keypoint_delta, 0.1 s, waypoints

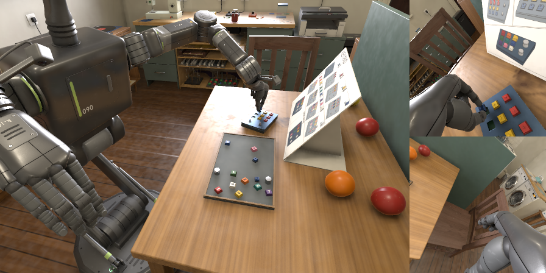R -208 271 228, 0 100 0, 87 0 -50, 96, tips 15 -12 123, 21 106 124, 4 106 125, -13 107 122, -28 104 102. L 215 515 894, 0 100 0, -59 0 -81, 1, tips 15 -36 125, 16 -59 125, 6 -43 72, -10 -40 64, -21 -40 57. Camera 560, -2 60 80, 100 4 0

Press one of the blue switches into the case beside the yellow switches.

R499500500502500501500500498 L501500499501499505495499497t500498500i500502499m500500500r500500500l500500500
